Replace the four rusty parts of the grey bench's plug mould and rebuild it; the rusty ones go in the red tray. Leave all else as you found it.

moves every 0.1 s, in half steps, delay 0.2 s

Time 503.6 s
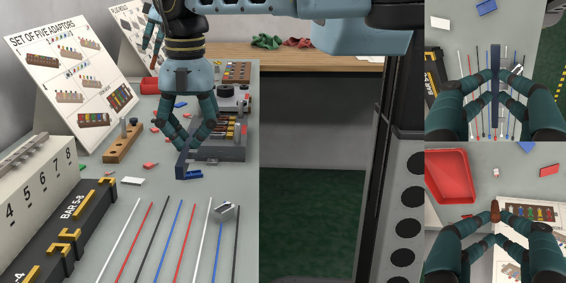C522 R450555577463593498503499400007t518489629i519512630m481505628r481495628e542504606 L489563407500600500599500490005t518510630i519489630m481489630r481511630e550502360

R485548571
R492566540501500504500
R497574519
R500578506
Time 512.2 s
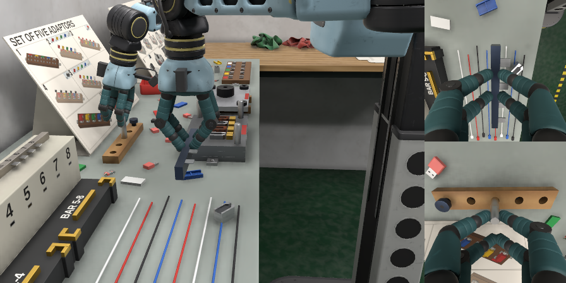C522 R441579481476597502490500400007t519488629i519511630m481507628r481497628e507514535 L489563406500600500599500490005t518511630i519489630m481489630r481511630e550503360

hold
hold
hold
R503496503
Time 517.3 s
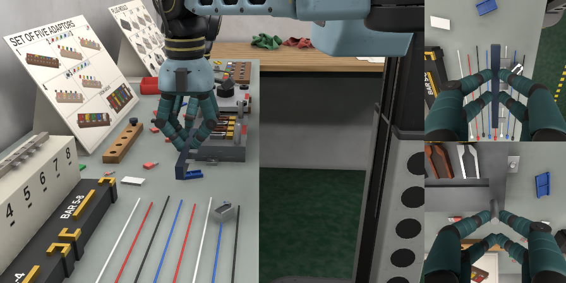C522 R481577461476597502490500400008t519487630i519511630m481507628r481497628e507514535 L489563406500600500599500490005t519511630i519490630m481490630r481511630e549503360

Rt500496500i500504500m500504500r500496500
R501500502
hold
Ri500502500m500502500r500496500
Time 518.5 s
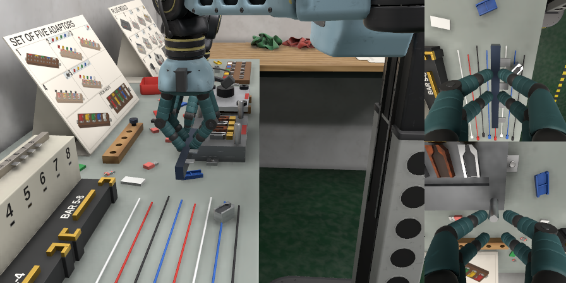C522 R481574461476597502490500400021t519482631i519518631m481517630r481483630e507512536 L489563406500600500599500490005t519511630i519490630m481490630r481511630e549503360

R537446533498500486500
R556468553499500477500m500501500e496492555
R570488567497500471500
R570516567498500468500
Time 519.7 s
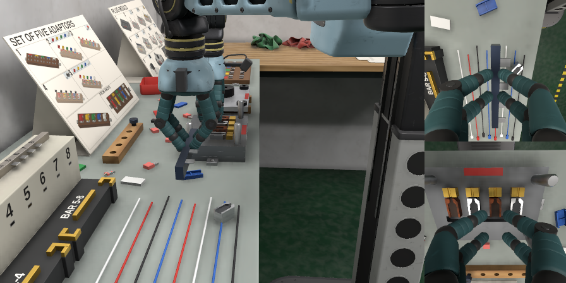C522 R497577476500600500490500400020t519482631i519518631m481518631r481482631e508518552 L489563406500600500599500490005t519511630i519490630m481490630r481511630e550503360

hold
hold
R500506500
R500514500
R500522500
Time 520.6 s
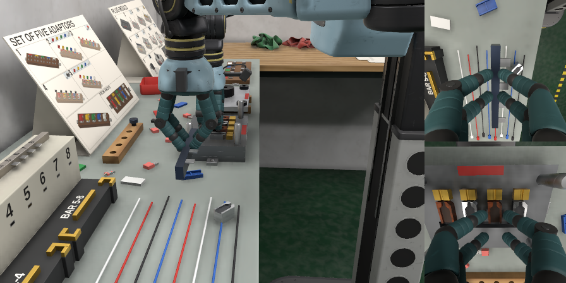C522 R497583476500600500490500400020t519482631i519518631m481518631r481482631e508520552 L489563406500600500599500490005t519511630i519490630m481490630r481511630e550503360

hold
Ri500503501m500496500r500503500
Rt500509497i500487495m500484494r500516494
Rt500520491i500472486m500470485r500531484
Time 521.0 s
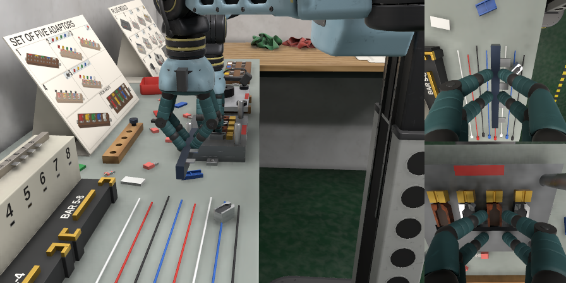C522 R497584476500600500490500400018t519482631i519516630m481518631r481482631e508521551 L489563406500600500599500490005t519511630i519490630m481490630r481511630e549503360

Rt500527485i500462475m500464476r500537475
R503504501t500525487i500464477m500473481r500527481
R501498504m500475483
R501492504t499524488i500465478r500525483
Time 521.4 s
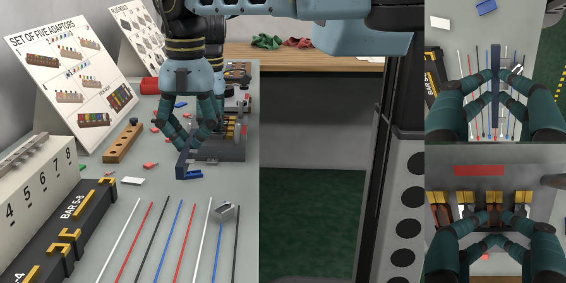C522 R497584476500600500490500400013t519485629i519514629m481505626r481496626e508521551 L489563406500600500599500490005t519511630i519490630m481490630r481511630e549503360

R503486503
R503482501
R503484501t500523489i500465479m500476484r500524484
Ri500466479
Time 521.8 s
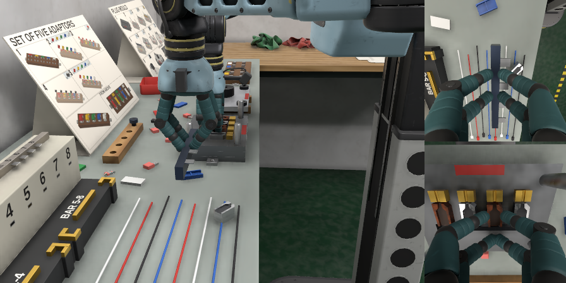C522 R497583476500600500490500400013t518485629i519514629m481505626r481496626e508520552 L489563406500600500599500490005t519511630i519490630m481490630r481511630e550503360

Rt501522489r500523484
Rt500522490i500466480m500477485r500523485 Lt499478489
Ri500467480r500522485
hold
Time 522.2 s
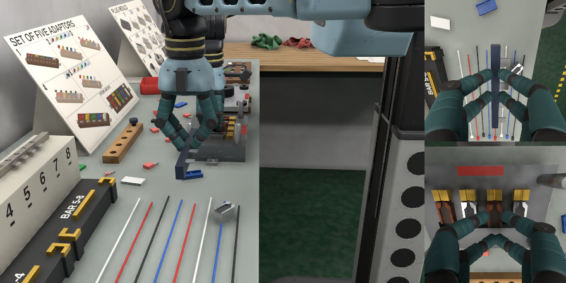C522 R497582476500600500490500400013t519485629i519515630m481505626r481495626e508520552 L489563406500600500599500490005t519511630i519490630m481490630r481511630e550503360

R503494503t500521490i500468481m500478486r500521486
R503484503t500520491i500469482m500479487r500521487
R501468504m500480488r500520488
R501450504i500470483
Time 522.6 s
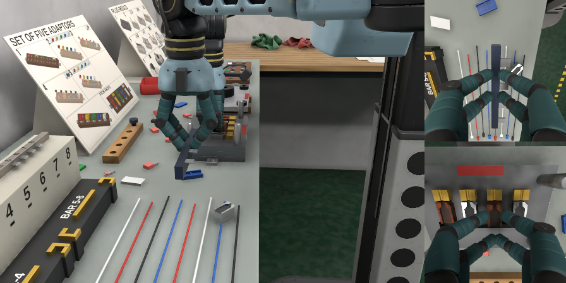C522 R497581476500600500490500400013t518485629i519515630m481505627r481495626e508520552 L489563406500600500599500490005t518511630i519490630m481490630r481511630e550503360

R501438508t500519491m500481488r500519488e494468507
R498434516500498500500e494464513
R495436530t500519492i499471484m500481489r500518489
R490442545
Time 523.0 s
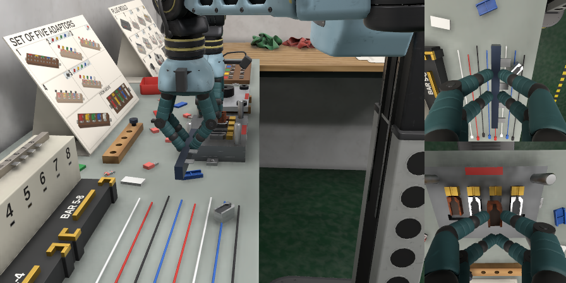C522 R496572477500600500490500400014t518485629i519515630m481506627r481495627e507515553 L489563406500600500599500490005t518511630i519490630m481490630r481511630e550502360

R482452568500498500500t500518492i499471484m500482489
R473466595i499472484
R467480617500496500500i499472485m500483490r500517490
R462490632t500518493i499473485
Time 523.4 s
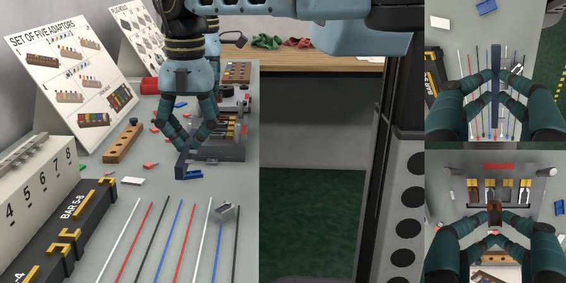C522 R493564487500600499492499400014t518485630i519514630m481506627r481495627e508511563 L489563406500600500599500490005t518511630i519490630m481490630r481511630e550502360

R462496636502496499500
R461498639502496499500
R461500639502496499500t500517493i499474486m500484491r500516491e554486586
R459500639502496499500t500516493i499475487m500485492r500515492
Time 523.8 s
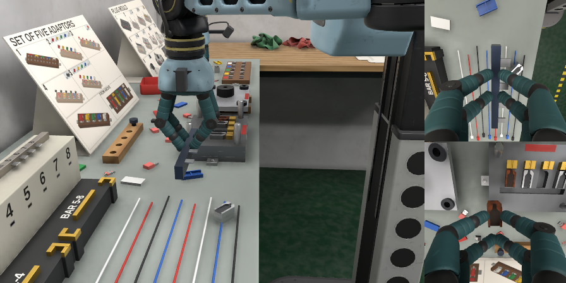C522 R487562509500600499494499400014t518485630i519515630m481506627r481495627e516510580 L489563406500600500599500490005t518511630i519490630m481490630r481511630e550502360

R459500639502496499500i499476488m500486492r500514492
R461498639500496500500t500515494i499476489m500487493r500513493
R461500639500496500500i499477489
R461500639500496500500t500514494i499477489r500512493
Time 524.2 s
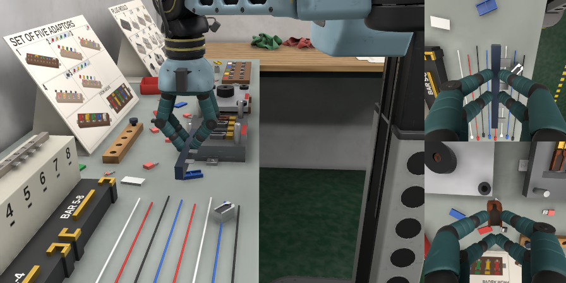C522 R479562532500600499497499400014t518485630i519515630m481506627r481495627e526509593 L489563406500600500599500490005t518511630i519490630m481490630r481511630e550503360

R461500639503496501500i499477489m500488494
R460498637503496501500t500513495i498478489r500511494
R460498637503496501500i498478489m500489494e531490522
R460498637503496501500i498478490e521490515
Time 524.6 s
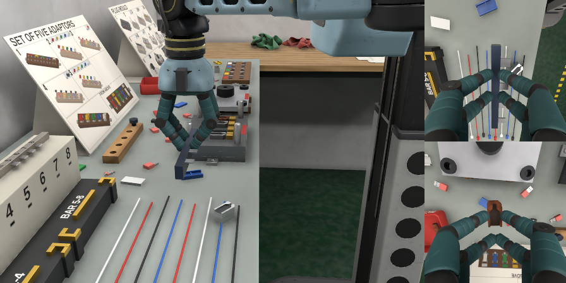C522 R472563555500600499499499400014t518485630i519515630m481506627r481495627e534508600 L489563406500600500599500490005t518511630i519490630m481490630r481511630e550503360

R460498637501496502500i498478490e515488511
R460498637501496502500i498478490
R459502635501496502500i498478490
R461506632503496501500i498479490
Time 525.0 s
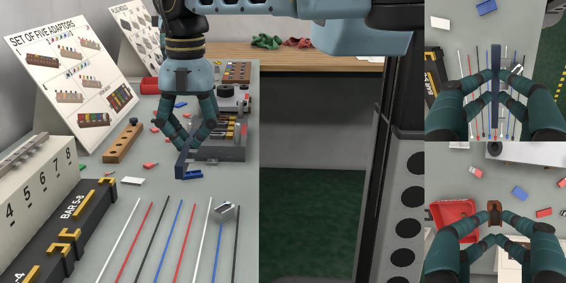C522 R465562578500600499502499400014t518485630i519515630m481506627r481495627e538506603 L489563407500600500599500490005t518511630i519490630m481490630r481511630e550503360

R466518615503496501500i498479490
R474534590i498479490m500489495r500510495
R482552563t500512495i498479490
R489566537i498479490
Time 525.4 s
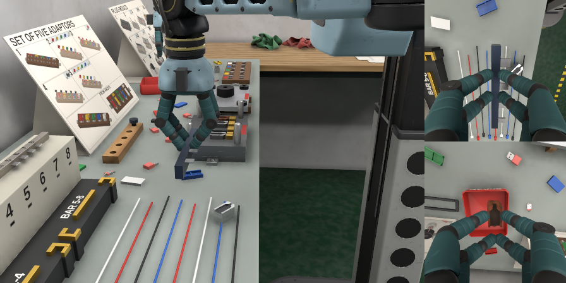C522 R459565598500600499504499400014t518485630i519515630m481506627r481495627e535507601 L489563407500600500599500490005t518511630i519490630m481490630r481511630e550503360

R497576519i498479490
R500580504i498479490
R500576500i498479490m500490494
R502566499i498479490
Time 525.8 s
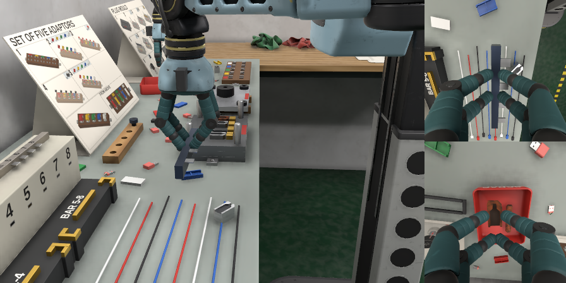C522 R457577603500600499504499400014t518484630i519515630m481506627r481495627e533512599 L489563407500600500599500490005t518511630i519490630m481490630r481511630e550503360

R501554497i498479490
R504540499500500500500i498479490 Lt501477488i500537471m500538470
R504526499i498479489
Ri498478489m500489494r500511494
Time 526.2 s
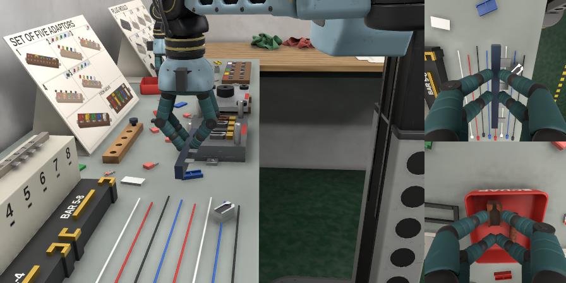C522 R457588603500600500504500400014t518484630i519515630m481506627r481495627e532516597 L489563407500600500599500490005t518511630i519490630m481490630r481511630e550503360

Rt501513495i497478489
Ri497478490m500488494
Rt500514495i497477489r500512493
Ri497477489
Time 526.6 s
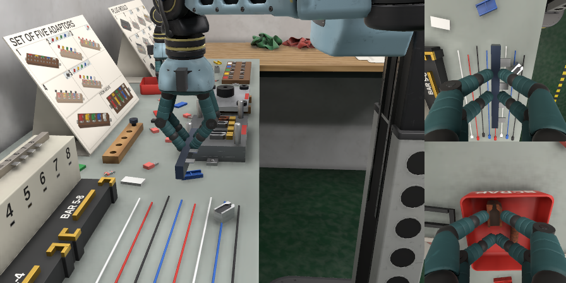C522 R457589603500600500504500400014t519484630i519514630m481506627r481495627e531517597 L489563406500600500599500490005t519511630i519490630m481490630r481511630e550503360

Rt500511496i498483492m500491495r500509495
Rt500504499i499494498m500497499r500503499
Rt500499500i500501500m500501500r500499500
Rt500497500i500503500m500503500r500497500
Ri500502500
hold
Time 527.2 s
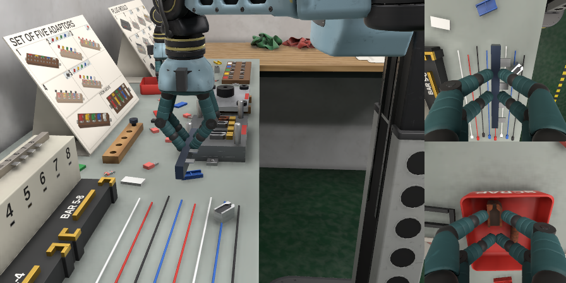C522 R457589603500600500504500400018t519482631i519517630m481508628r481493628e531517597 L489563407500600500599500490005t519511630i519490630m481490630r481511630e550503360

hold
Rt500501500m500505502r500493502
Rt500500501i500501501m500508503r500491503
R502490499m500508503r500491503
R502478499i500502500m500507502r500493502
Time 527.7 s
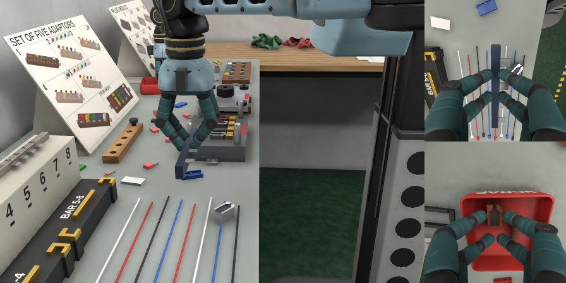C522 R457589603500600500504500400020t519482631i519518630m481512629r481488629e531517597 L489563407500600500599500490005t519511630i519490630m481490630r481511630e550503360

R503458501t500499500i500501500e500478506
R503440501
R503428503500504500500
R507422506500512500500i500501501m500502501r500498501
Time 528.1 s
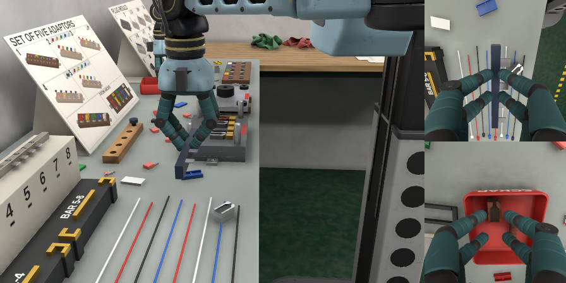C522 R457584603500600500504500400022t519481631i519519631m481518630r481482630e532514598 L489563407500600500599500490005t519511630i519490630m481490630r481511630e550502360

R511420511500524500500
R515424516500538500500
R523434525500560500500
R531448533500580500500
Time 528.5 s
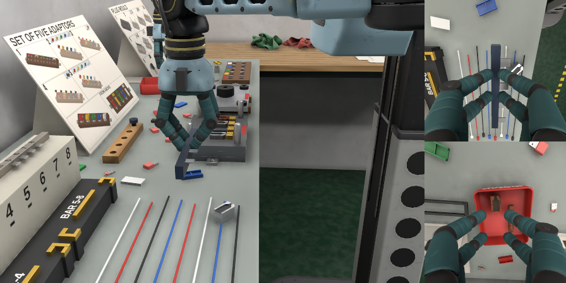C522 R458571605500600500493500400024t519480631i519520631m481520631r481480631e535509601 L489563407500600500599500490005t519511630i519490630m481490630r481511630e550502360

R535468540499598498500
R539484544499608498500e526490517
R540494546499614498500
R540498546500614500500
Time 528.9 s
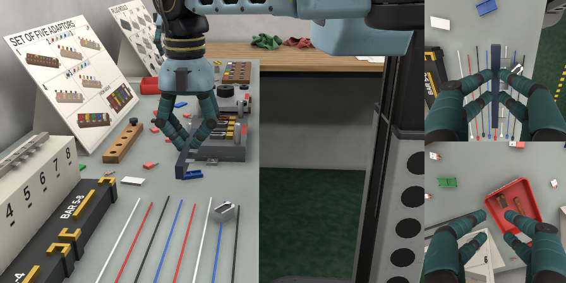C522 R463564611500600500444500417024t519480631i519520632m481520631r481480631e539507604 L489563407500600500599500490005t519511630i519490630m481490630r481511630e550502360

R542498546500616500500
R542500546500616500500
R542500546500616500500
R540500546500614500500
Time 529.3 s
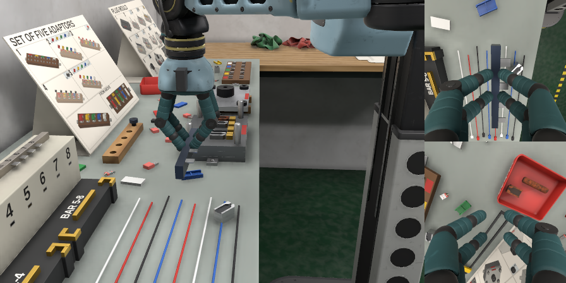C522 R469564619500600500405500470024t519480631i519520632m481520631r481480631e545507607 L489563407500600500599500490005t519511630i519490630m481490630r481511630e550503360

R540498546500614500500
R540498546500616500500e526492511
R542500546500616500500
R542500546500616500500
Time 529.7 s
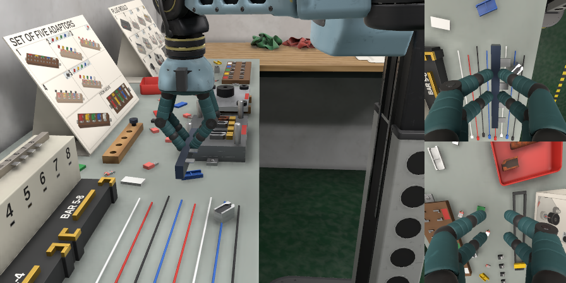C522 R476564626500600500407500536024t519480631i519520632m481520631r481480631e551506609 L489563407500600500599500490005t519511630i519490630m481490630r481511630e550502360

R542498546500616500500
R540498546499616498500
R540498546501616497500
R540500546501616497500
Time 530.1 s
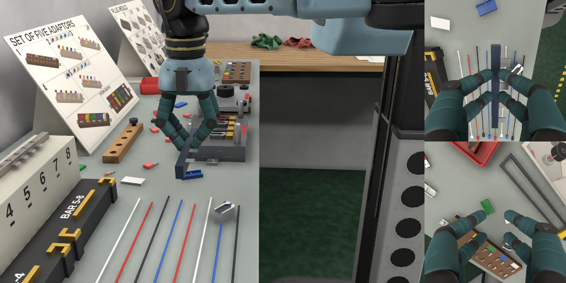C522 R482564634500600499450500587024t519480631i519520632m481520631r481480631e556506611 L489563407500600500599500490005t519511630i519490630m481490630r481511630e550502360

R542498546502614499500
R542498546500614500500
R542498546500616500500
R539498544500616500500
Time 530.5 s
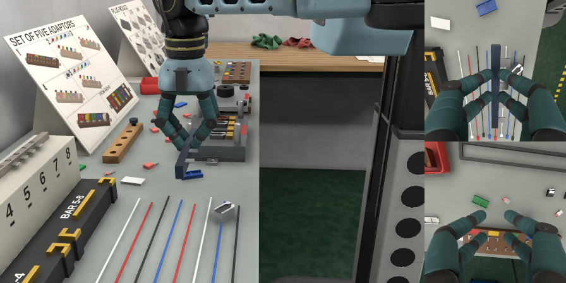C522 R489564642500600500515500599024t519480631i519520632m481520631r481480631e559505612 L489563407500600500599500490005t519511630i519490630m481490630r481511630e550502360

R540500546502616499500
R542500546502614499500
R539504544502610499500
R538510541502604499500
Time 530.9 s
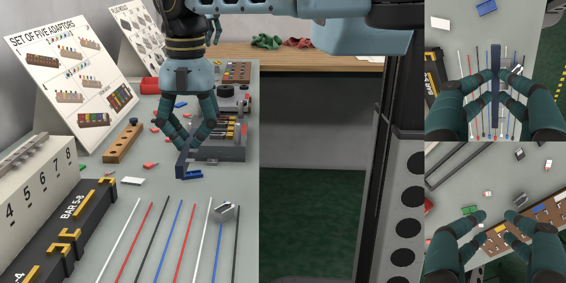C522 R495564650500600499573500568024t519480631i519520632m481520631r481480631e562505612 L489563407500600500599500490005t519511630i519490630m481490630r481511630e550502360

R533528534500590500500
R526546526500570500500
R517562517500546500500e491510499
R510566509502528499500e487508499
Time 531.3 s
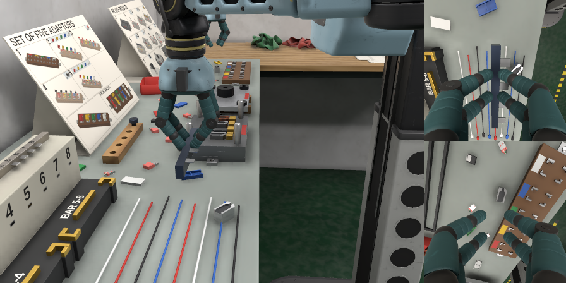C522 R501568657500600499598500520024t519480631i519520632m481520631r481480631e563506613 L489563407500600500599500490005t519511630i519490630m481490630r481511630e550502360

R506556504
R503540501 Lt499477488r501462471
hold
R504508499
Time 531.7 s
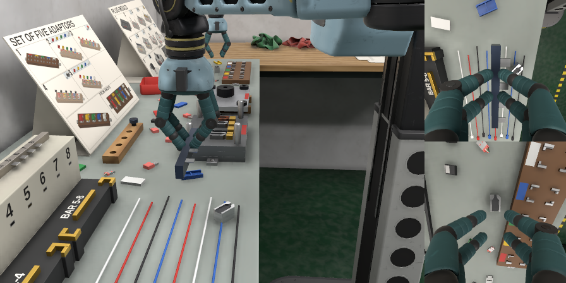C522 R502578658500600500600500507024t519480631i519520632m481520631r481480631e561508612 L489563407500600500599500490005t519511630i519490630m481490630r481511630e550503360

hold
hold
hold
hold
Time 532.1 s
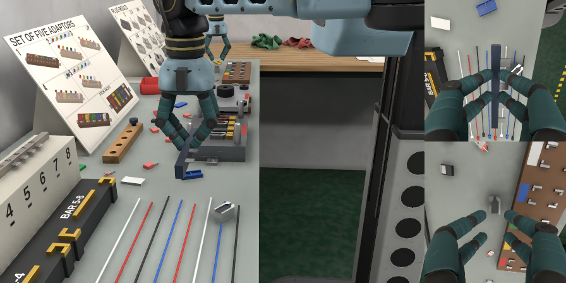C522 R502579658500600500600500508024t519480631i519520632m481520631r481480631e561508612 L489563407500600500599500490005t518511630i519490630m481490630r481511630e550503360

hold
R501498497
hold
R501498497
R501498497
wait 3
R502506499
R502514499500502500500
R503528501
R503538501
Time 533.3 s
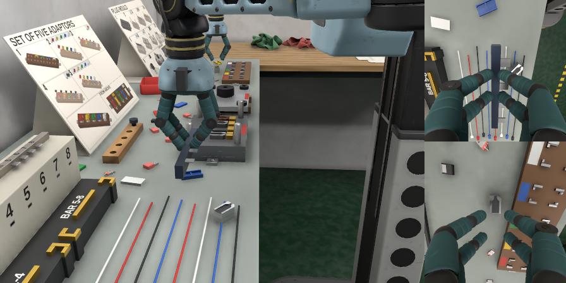C522 R502580658500600500600500508024t519480631i519520632m481520631r481480631e561508612 L489563407500600500599500490005t518511630i519490630m481490630r481511630e550503360

R503544501
R502542499
R503534501
R502524499
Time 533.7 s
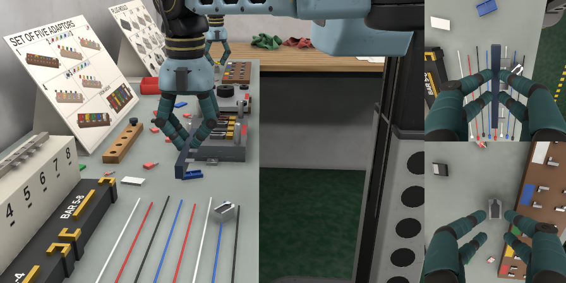C522 R502586658500600500600500507024t519480631i519520632m481520631r481480631e558511611 L489563407500600500599500490005t518511630i519490630m481490630r481511630e550503360

R502514499
hold
hold
Rt500505500i500494500m500494500r500506500
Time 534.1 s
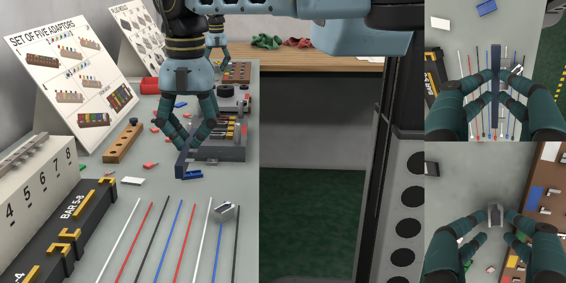C522 R502591658500600500600500507024t519480631i519520632m481520631r481480631e557512611 L489563407500600500599500490005t518511630i519490630m481490630r481511630e550503360

Rt500507498i500488496m500489496r500511496
Rt500504500i500495500m500495500r500505500
Rt500506497i500489495m500490496r500510496
Rt500514494i500479490m500482492r500518492
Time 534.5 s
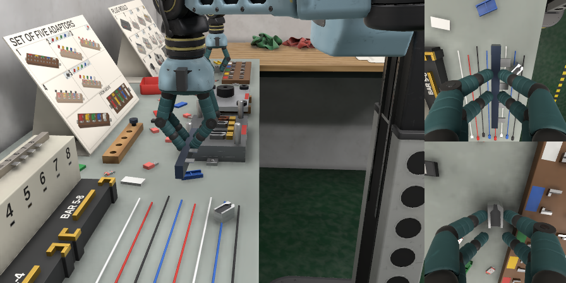C522 R502591658500600500600500507017t519484631i519516631m481514630r481486630e557512611 L489563407500600500599500490005t518511630i519490630m481490630r481511630e550503360

Rt500518491i500472485m500476487r500524487
R504496499t500516493i500474487m500483491r500517491
R504488499
R504478499i500475488m500487493r500513493
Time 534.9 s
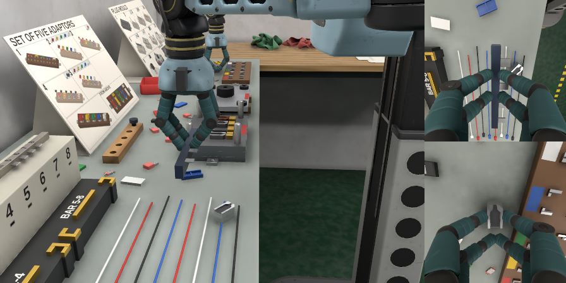C522 R502591658500600500600500507014t519485630i519515631m481505627r481495627e557512611 L489563407500600500599500490005t518511630i519490630m481490630r481511630e550503360

R502472499t500515494
R502470499i500476488
R501478497
R501486497t500514495i500476489m500488494r500512494
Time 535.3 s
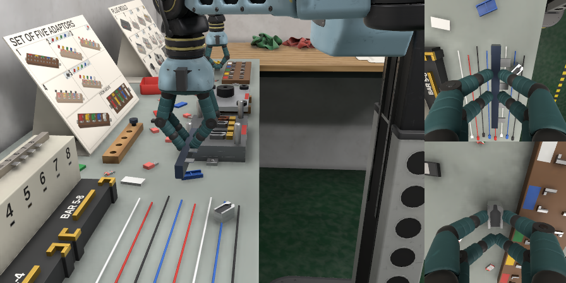C522 R502588658500600500600500507014t519485630i519515631m481505627r481495627e559511611 L489563407500600500599500490005t518511630i519490630m481490630r481511630e550503360

hold
Ri500477489
R502498499i500478490m500489495r500511495
Rt500513495i500479491m500490495r500510495
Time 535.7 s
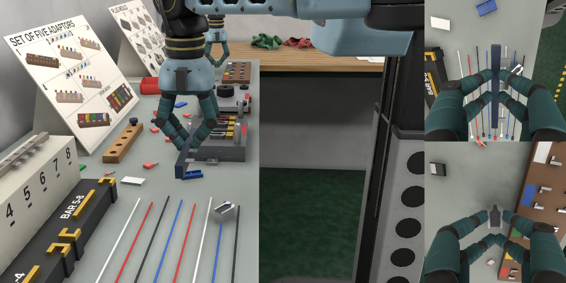C522 R502586658500600500600500507014t519485630i519515631m481506627r481494627e559510611 L489563407500600500599500490005t518511630i519490630m481490630r481511630e550503360

R502492499t500512496i500481492m500492496r500508496
R502484499t500511496i500482492m500493496r500507496
R503466497t500510497i500482493m500494497r500506497
R502448495500498500500i500483493m500495497r500505497
R501432487500492500500t500509497i500484494m500495498r500505498
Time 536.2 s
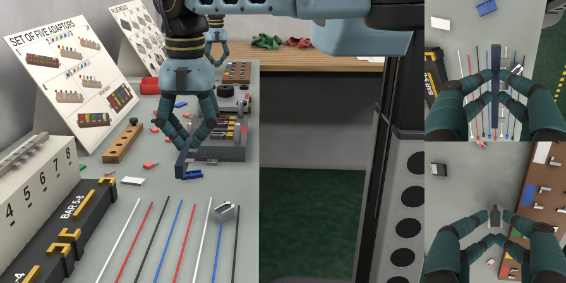C522 R502585658500600500600500507015t519485630i519515631m481506627r481494627e560509612 L489563407500600500599500490005t518511630i519490630m481490630r481511630e550503360

R503424480500486500500i500485494m500496498r500504498
R502426467500476500500t499508497i500486495m500497499r500503499
R502432456498468501500i500487495
R500444446497462499500m500498499r500502499
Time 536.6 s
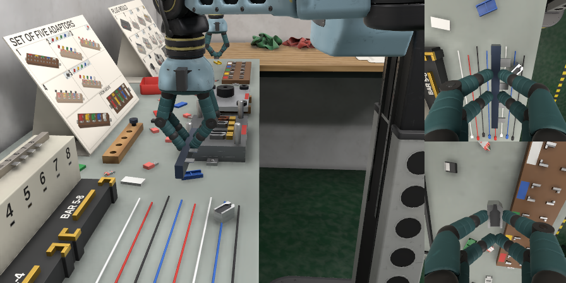C522 R502574656500600500599500512015t519485631i519516631m481506628r481494628e565506613 L489563407500600500599500490005t518511630i519490630m481490630r481511630e550503360

R501456437497458499500t500507497
R500468435499454498500i500488495m500498499r500502499 Lt501477487i500537472
R499478434499452498500
R501486433499452498500t500508497i500486494m500496498r500504498
